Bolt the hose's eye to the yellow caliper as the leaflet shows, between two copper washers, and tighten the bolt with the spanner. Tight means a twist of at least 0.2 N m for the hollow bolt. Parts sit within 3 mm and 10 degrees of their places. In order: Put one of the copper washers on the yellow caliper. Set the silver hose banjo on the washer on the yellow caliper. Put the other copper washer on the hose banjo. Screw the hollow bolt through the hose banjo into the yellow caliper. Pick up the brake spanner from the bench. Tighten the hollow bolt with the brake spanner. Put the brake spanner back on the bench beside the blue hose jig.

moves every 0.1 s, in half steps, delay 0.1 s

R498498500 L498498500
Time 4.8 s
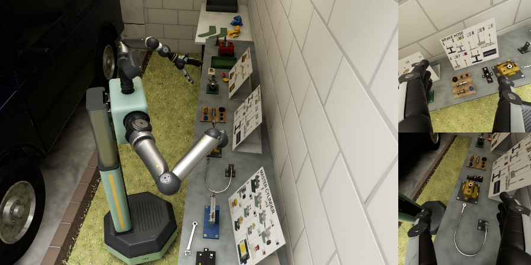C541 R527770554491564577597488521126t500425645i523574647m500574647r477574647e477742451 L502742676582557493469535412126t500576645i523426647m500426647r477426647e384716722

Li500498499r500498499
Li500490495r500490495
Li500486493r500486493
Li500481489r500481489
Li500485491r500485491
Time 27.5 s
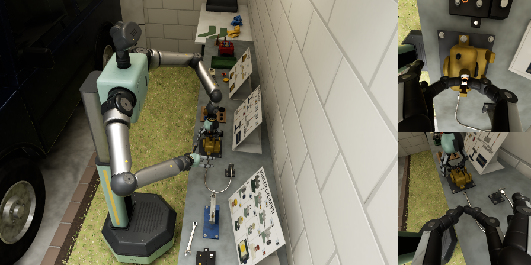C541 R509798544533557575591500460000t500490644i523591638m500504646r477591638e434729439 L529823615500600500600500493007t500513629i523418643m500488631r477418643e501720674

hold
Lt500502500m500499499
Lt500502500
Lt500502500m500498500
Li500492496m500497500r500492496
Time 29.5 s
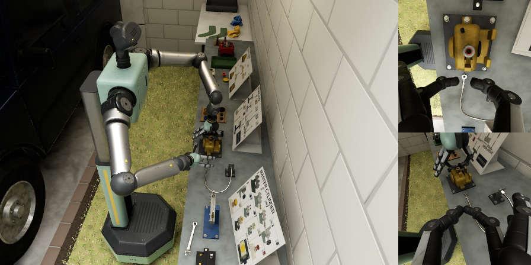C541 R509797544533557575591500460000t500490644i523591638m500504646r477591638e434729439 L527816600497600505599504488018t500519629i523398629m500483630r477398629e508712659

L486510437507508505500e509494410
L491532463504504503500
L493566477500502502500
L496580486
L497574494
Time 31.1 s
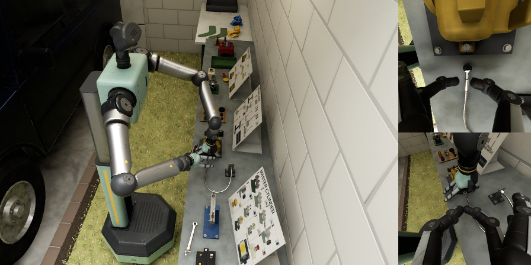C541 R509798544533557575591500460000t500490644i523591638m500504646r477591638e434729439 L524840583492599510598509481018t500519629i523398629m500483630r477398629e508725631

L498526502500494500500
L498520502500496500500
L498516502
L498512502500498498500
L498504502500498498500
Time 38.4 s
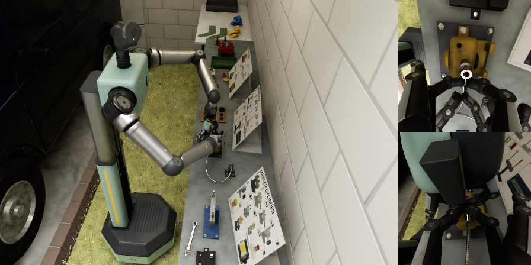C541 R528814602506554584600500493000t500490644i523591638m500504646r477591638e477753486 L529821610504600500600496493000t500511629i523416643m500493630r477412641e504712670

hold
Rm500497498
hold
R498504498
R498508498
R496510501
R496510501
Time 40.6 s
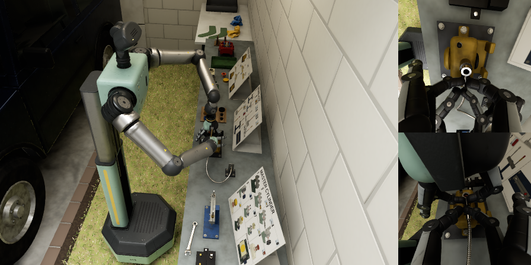C541 R528818602506554584600500493000t500489644i523591638m500503645r477591638e477754487 L529821610504600500600496493001t500512629i523416643m500493631r477412641e504712670

R498504498m500499500 Lt500506500i500489493m500493499r500491494
Lt500505500i500491494m500493500r500489492
R498506498 Lt500502500i500489491m500496500r500491492
Li500492494m500498500r500493494
Li500493494
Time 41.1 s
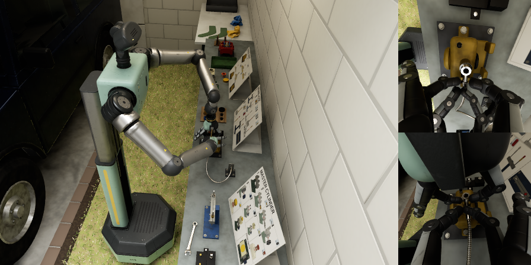C541 R528818602506554584600500493000t500489644i523591638m500503645r477591638e476754487 L529821610504600500600496493014t500517629i523405635m500485631r477402633e504712670

Li500494494
Li500496496
hold
hold
L498492500
L498482500
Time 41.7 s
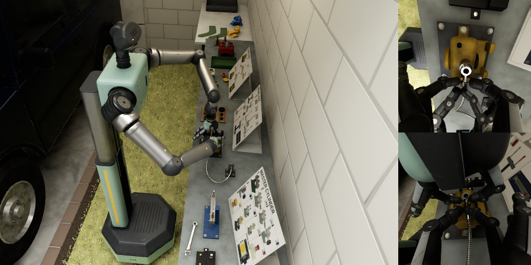C541 R528818602506554584600500493000t500489644i523591638m500503645r477591638e476754487 L529821610504600500600496493014t500517629i523398629m500485631r477398629e504712670

Rt500501499 L499472510
L499470526
L500478548500502500500
L501490570500508500500
L502500580502518500500
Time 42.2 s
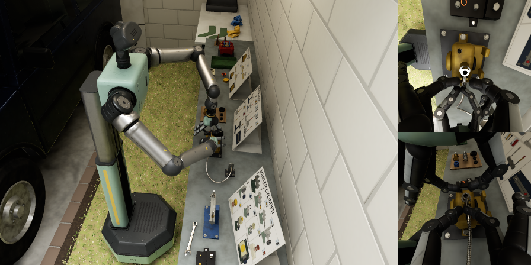C541 R528818602506554584600500493000t500488644i523591638m500503645r477591638e477754487 L529815615504600500600496493014t500517629i523398629m500485631r477398629e502708676

L501504572502530502500
L500504563500536502500e478488535
L500502563502538500500e476486535
L498504563502538500500e476490533
Rt500502499 L498508563502538502500e476494531
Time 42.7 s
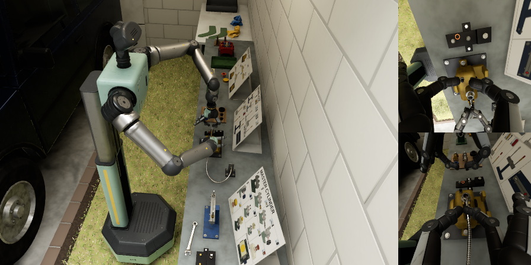C541 R528818602506554584600500493000t500488644i523591638m500503645r477591638e476754487 L529816635503600500594497467014t500517629i523398629m500485631r477398629e494705689

R498506498 L497516559500538502500e481496525
L499526553500538500500
L501538540502538500500
L500550528502538500500
L498556514502538500500e503540492
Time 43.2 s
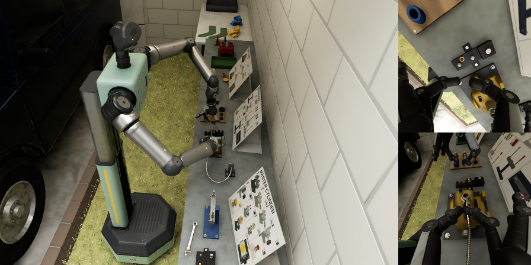C541 R529818602506554584600500493000t500488644i523591638m500503645r477591638e477754487 L529822650502600499576498435014t500517629i523398629m500485631r477398629e489705695

L499556504502536500500
L498550500502532500500
L500538498500526500500
L498528498500518500500
L498518498500512500500
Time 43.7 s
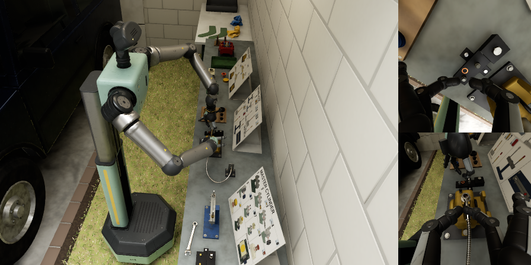C541 R529818602506554584600500493000t500488644i523591638m500503645r477591638e477754487 L529836652501600500553500415014t500517629i523398629m500485631r477398629e491713692

Rm500501500 L500510500
L498504500500502500500
hold
hold
Rm500500501
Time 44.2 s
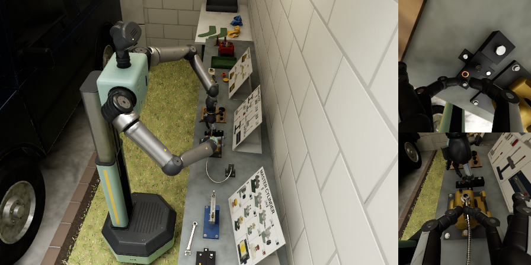C541 R528818602506554584600500493000t500488644i523591638m500503644r477591638e477754487 L529840652500600500547500412014t500517629i523398629m500485631r477398629e491715691

hold
L500498498
L499498496
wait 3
L498508498
L498520498
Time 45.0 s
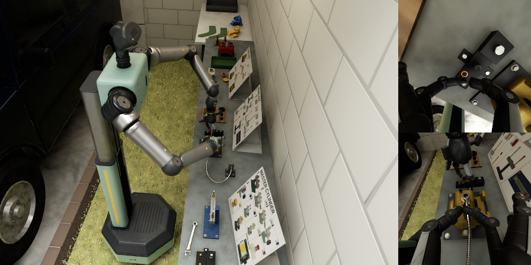C541 R529818602506554584600500493000t500488644i523591638m500503645r477591638e477754487 L529839652500600500548500412014t500517629i523398629m500485631r477398629e492715690

L498520500
L500516500
L498512498
L498508498
hold
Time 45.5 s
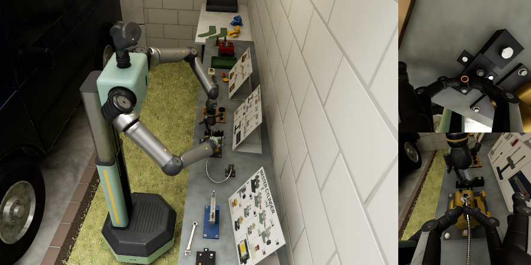C541 R529818602506554584600500493000t500488644i523591638m500503645r477591638e477754487 L529844652500600500548500412014t500517629i523398629m500485631r477398629e492718689

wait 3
L498500500
L498502500
hold
Rm500501500
hold
hold
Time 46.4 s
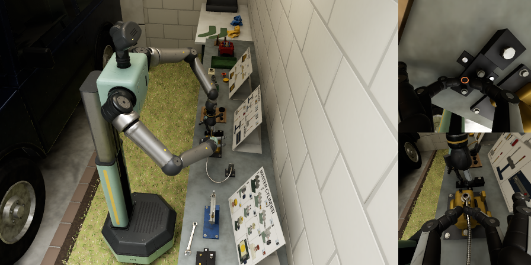C541 R528818602506554584600500493000t500488644i523591638m500503645r477591638e477754487 L529845652500600500548500412013t500516629i523398629m500485630r477398629e492718688

hold
Lt500497500m500503500
Rm500500501 Lt500495500m500505500
hold
Lt500499500m500502500
L498502498i500501501m500503498
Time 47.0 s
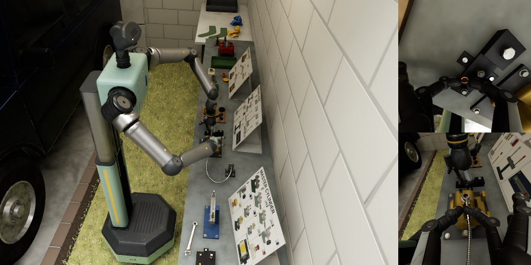C541 R528818602506554584600500493000t500488644i523591638m500503644r477591638e477754487 L529845652500600500548500412009t500514629i523398629m500487631r477398629e492718688

Lt500498498i500504504m500505497r500504503
L498500498i500506505r500506505
Li500506505r500506505
Li500506505m500506498r500506505
Li500506505r500506505
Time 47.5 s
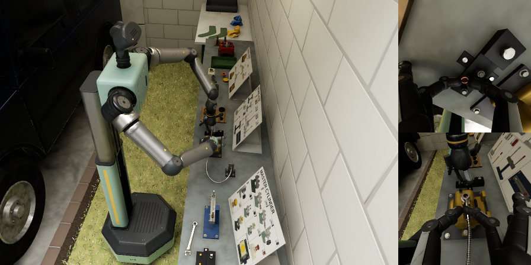C541 R529818602506554584600500493000t500488644i523591638m500503644r477591638e477754487 L529845652500600500548500412009t500514629i523403634m500487630r477403634e492718688

Li500507505r500506504
L498496498t500497498i500503502r500503502
L498488498
L500480498i500502501m500505497r500503502
L500470498
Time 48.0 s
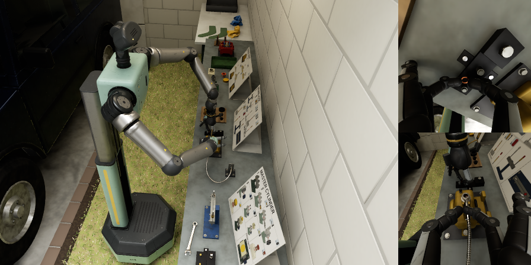C541 R529818602506554584600500493000t500488644i523591638m500503644r477591638e477754487 L529844651500600500548500412009t500515629i523409638m500488631r477409639e492718689

L498460498500498500500i500504502r500503502
L497448494500490500500i500504502
L499444492500480500500
L498444488500472500500i500504502
Rt500501500 L496444488500466500500
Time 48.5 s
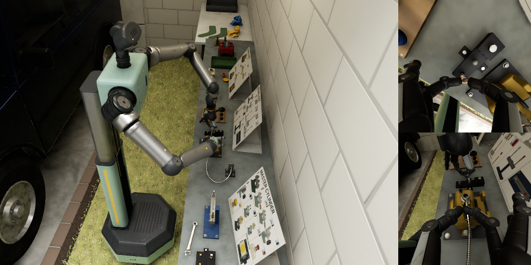C541 R529818602506554584600500493000t500488644i523591638m500503645r477591638e477754487 L529831650501600500557499418009t500515629i523414641m500488631r477412641e490712693

L496444486500464502500
L498448482500464502500
L499450476500464500500
Rt500502499 L498456466500462500500
L498468456500462502500
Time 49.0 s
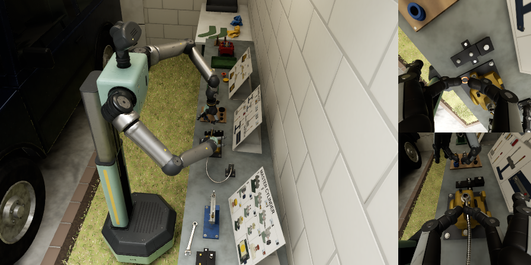C541 R529818602506554584600500493000t500488644i523591638m500503644r477591638e477754487 L529817646501600500581499441009t500515629i523417643m500488631r477412641e489707695

L499482448500464502500
L499490444500464500500e529504462
L499496444500464500500e529506460
L499498444500464500500e529508458
L499498448500466500500
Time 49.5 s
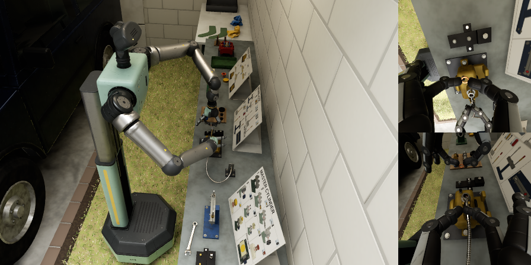C541 R529818602506554584600500493000t500488644i523591638m500503644r477591638e477754487 L529814632500600500596500472009t500515629i523417643m500488631r477412641e495707688

L499498458500472500500
L498500470500480500500
L497500480500488500500
L497500480500494500500
L498502470498496500500
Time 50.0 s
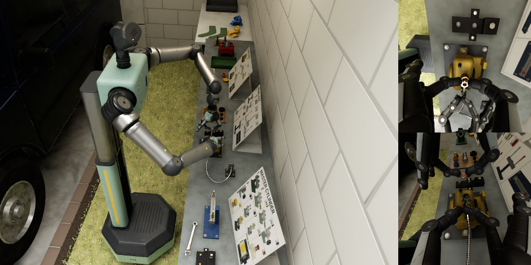C541 R529818602506554584600500493000t500488644i523591638m500503645r477591638e477754487 L529814623500600501600500492009t500515629i523417643m500488631r477412641e499709681

L498502466
L496504468500500500500
L497504474
L497502480
L496500488
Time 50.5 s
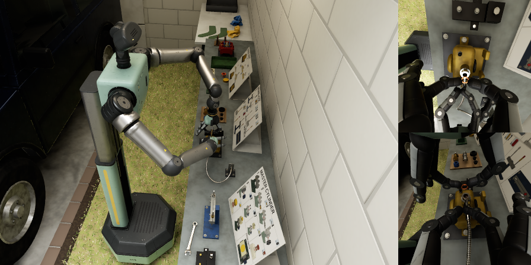C541 R529818602506554584600500493000t500488644i523591638m500503645r477591638e477754487 L529815615500600500600500493009t500515629i523417643m500488631r477412641e502711675

hold
hold
hold
hold
L500510500
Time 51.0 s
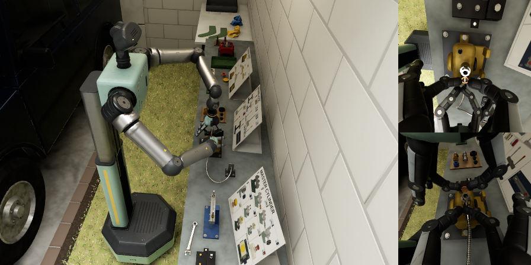C541 R529818602506554584600500493000t500488644i523591638m500503645r477591638e477754487 L529815614500600500600500493009t500515629i523417643m500488631r477412641e502711674

L500520502
L498522502
L500516500
L498512500
L498508500
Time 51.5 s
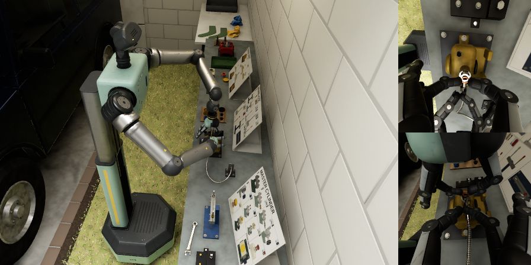C541 R529818602506554584600500493000t500488644i523591638m500503645r477591638e477754487 L529820614500600500600500493009t500515629i523417643m500488631r477412641e502713673

hold
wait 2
Lt500498499m500503498
Lt500501500m500501500
Lm500499500
Lt500501500
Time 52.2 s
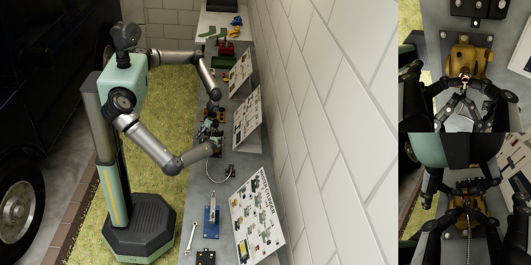C541 R529818602506554584600500493000t500488644i523591638m500503645r477591638e477754487 L529821614500600500600500493009t500515629i523417643m500488631r477412641e502714673

Lt500502500i500498499m500497500r500498499
Lt500504500i500489494m500495500r500492494
Li500485491r500492494
Li500488492
Lt500501500i500492493r500494496
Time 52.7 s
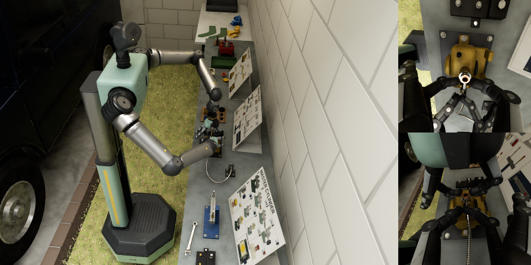C541 R529818602506554584600500493000t500488644i523591638m500503645r477591638e477754487 L529821614500600500600500493017t500518629i523405636m500483631r477408638e502714673

Rt500502499 Li500496496
Li500496496r500491492
Rm500499500 Lr500494494
L498492500r500495496
L498482500i500499499
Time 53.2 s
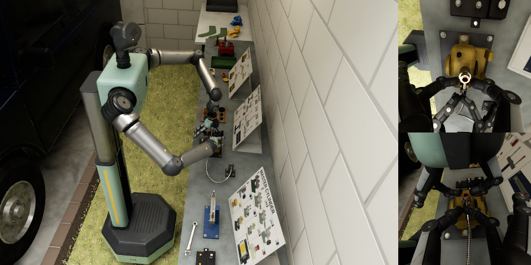C541 R529818602506554584600500493000t500488644i523591638m500503645r477591638e477754487 L529821614500600500600500493019t500519629i523398630m500483631r477400631e502714673

L499474510
L501472526
L510480549
L523494572e481484539
L539502586
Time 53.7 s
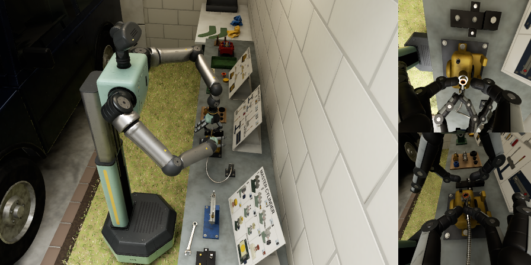C541 R529818602506554584600500493000t500488644i523591638m500503645r477591638e477754487 L531815622500600500600500493019t500519629i523398629m500483631r477397629e500711678

L554506588
L559514583
L560526575
L546540561
L527550537
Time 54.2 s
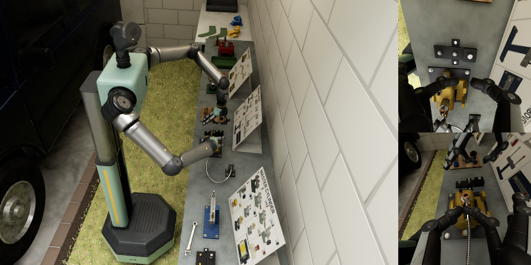C541 R529818602506554584600500493000t500488644i523591638m500503644r477591638e477754487 L545820644500600500600500493019t500519629i523398629m500483631r477398629e496710685

R496508497m500500501 L510548515
R496506497 L502538502
L500526498
L498520500
L498512498
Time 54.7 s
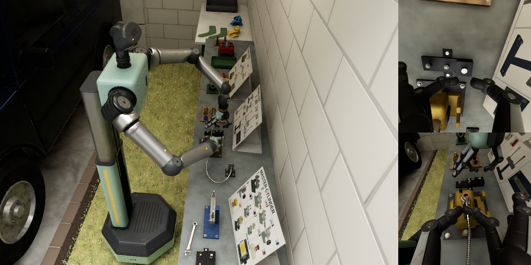C541 R528818602506554584600500493000t500488644i523591638m500503645r477591638e476754487 L548831648500600500600500493019t500519629i523398629m500483631r477398629e497716682

hold
hold
hold
L498512500
L496526502
L496528502
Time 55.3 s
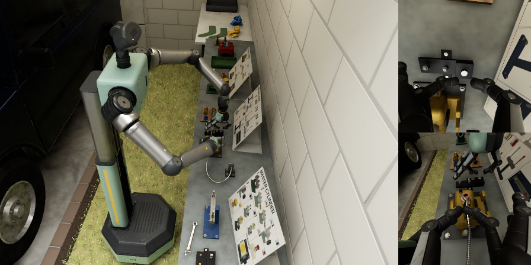C541 R528818602506554584600500493000t500488644i523591638m500503645r477591638e476754487 L548834648500600500600500493019t500519629i523398629m500483631r477398629e497718681

L498520500
L498514500
L496510501
hold
hold
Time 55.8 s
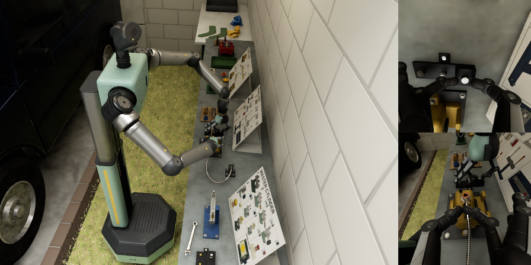C541 R529818602506554584600500493000t500488644i523591638m500503645r477591638e476754487 L547839648500600500600500493019t500519629i523398629m500483631r477398629e497721680

hold
Lt500496500m500504500
Lt500495500m500505500
Lm500505500
Lt500496500m500505500
Lt500497500m500505500
Lt500497500m500505500
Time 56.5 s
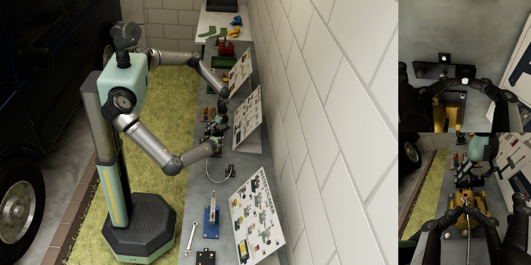C541 R529818602506554584600500493000t500488644i523591638m500503645r477591638e476754487 L547839648500600500600500493009t500515629i523398629m500488631r477398629e497721680

Lt500500499i500500501m500503498
Lt500498497i500503503m500506496r500503502
Lt500497497i500506505r500507506
Lt500495497i500506505m500507496r500509507
Li500506505r500507505
